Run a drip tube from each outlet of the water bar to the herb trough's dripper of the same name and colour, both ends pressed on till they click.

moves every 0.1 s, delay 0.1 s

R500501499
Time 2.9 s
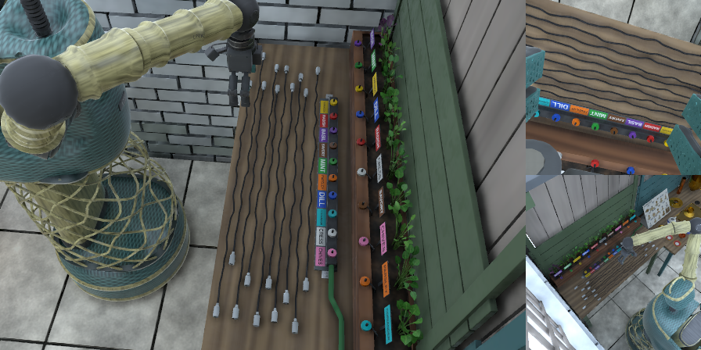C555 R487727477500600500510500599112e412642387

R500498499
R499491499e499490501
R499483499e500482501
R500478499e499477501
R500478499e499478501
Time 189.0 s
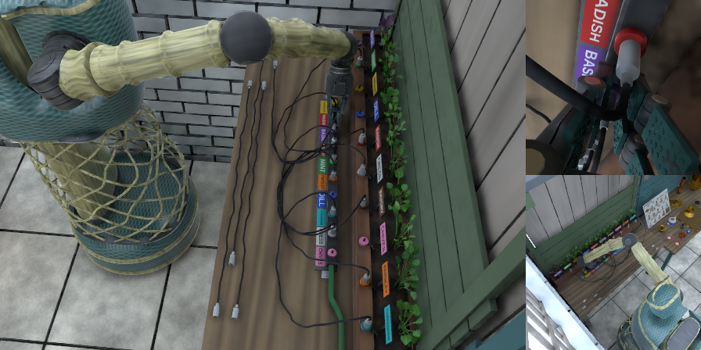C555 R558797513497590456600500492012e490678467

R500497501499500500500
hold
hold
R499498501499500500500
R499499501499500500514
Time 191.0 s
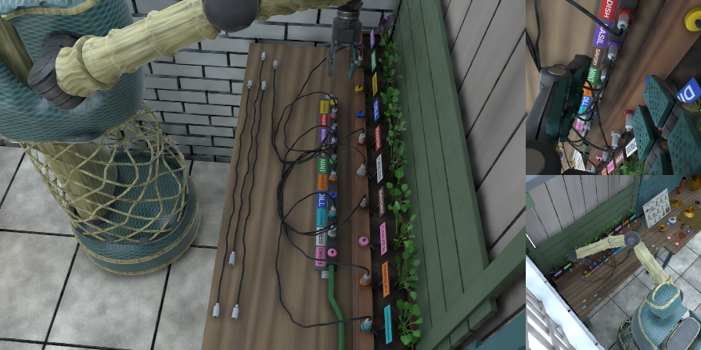C555 R559754528497590456600500492050e482661473

R488453523507500499500
R478469526512500499500
R468484530517500499500
R460500534521500499500
R455509536524501498500
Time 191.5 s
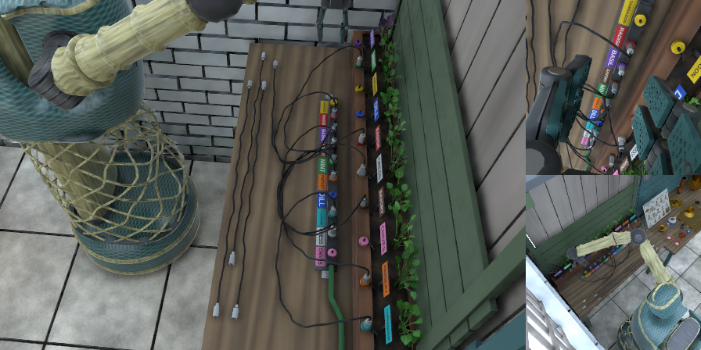C555 R545736544499598480600500493050e474650464

R454516537526500498500e494506455
R456519537527500498500
R460526537527500499500
R464533536528500499500
R469539535530500498500
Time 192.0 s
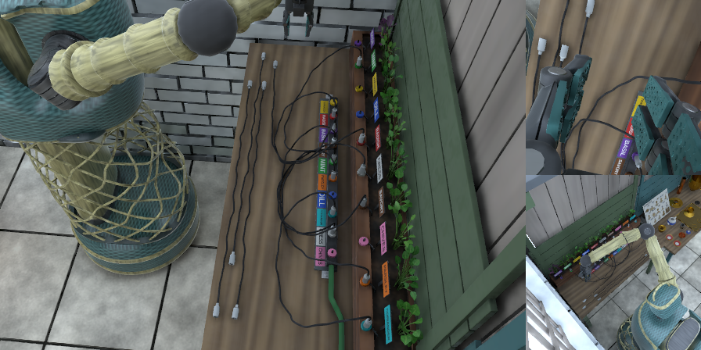C555 R523747563503596528600499493050e473658443

R472544534531500498500
R476547531531500498500
R481550527530500498500e516560474
R486551521527500498500e516566477
R490552516525500498500e515573479
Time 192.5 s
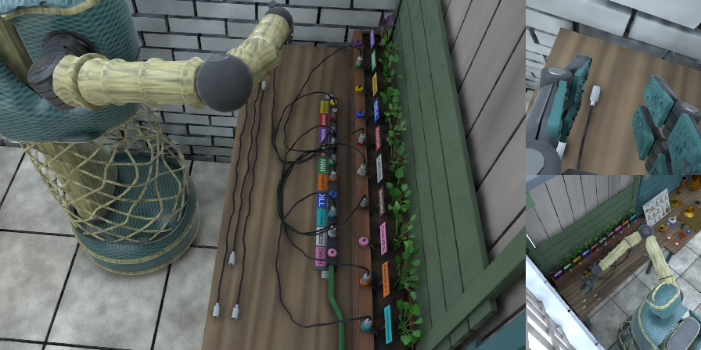C555 R512772579506568574600500492050e481685430

R494546510521500499500e510574478
R497538506516500499500e505579477
R498529505512500499500e500576476
R498522504509500499500e496565479
R498514503505500499500
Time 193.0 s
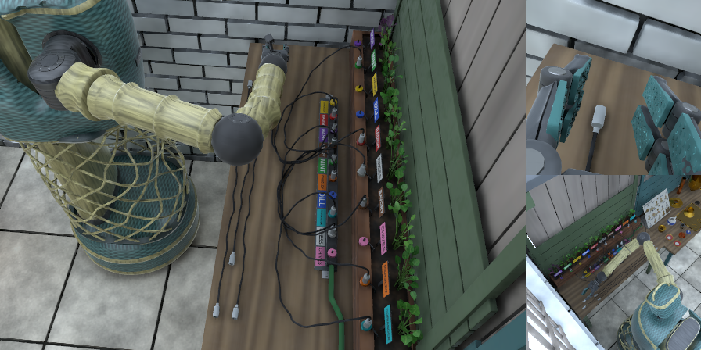C555 R511790582506544589600500493050e485719422

hold
hold
hold
hold
hold
hold
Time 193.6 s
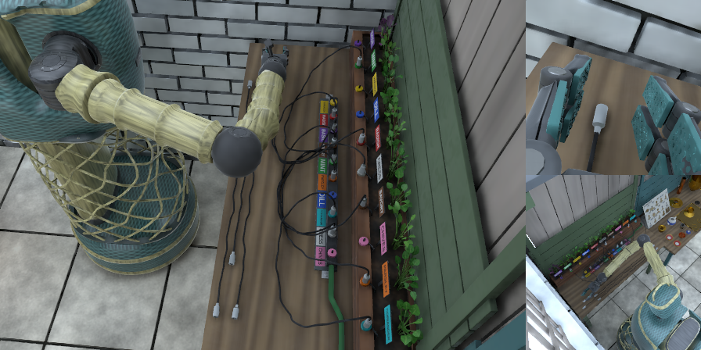C555 R511791582507543590600500493050e484722421

R498501502
hold
hold
R499501502500500500477
R499506504
R499512506
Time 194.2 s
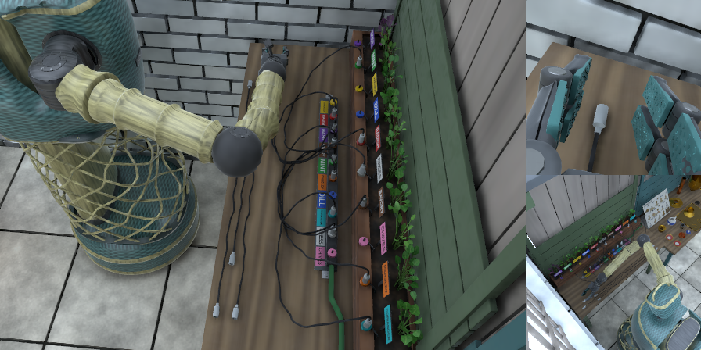C555 R511791582507543590600500493049e484722422

R499517508
R499521509
R498520508
R499515505
R499509502
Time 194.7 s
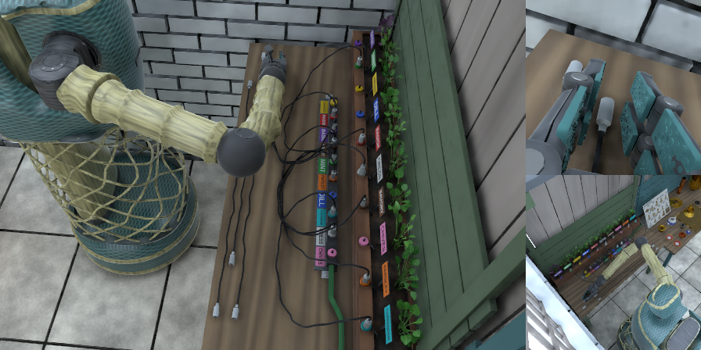C555 R512801586506543590600500493027e487729426

R498506502
hold
R499502501
R499501501
R498500501500500500473
